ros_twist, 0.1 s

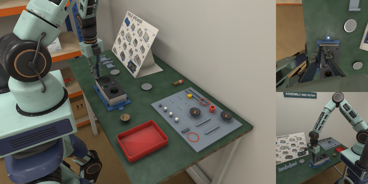R 263 333 94, 0 0 -100, 95 33 0, 11. Base. Camera 119 -537 635, 31 72 -62, 91 -42 -3

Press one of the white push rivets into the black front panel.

twist: {linear: {x: 0.000, y: 0.000, z: 0.000}, angular: {x: 0.00, y: 0.00, z: 0.00}}
gripper: {position: 0.000}
cmd_vel: {linear: {x: 0.000, y: 0.000}, angular: {z: 0.00}}
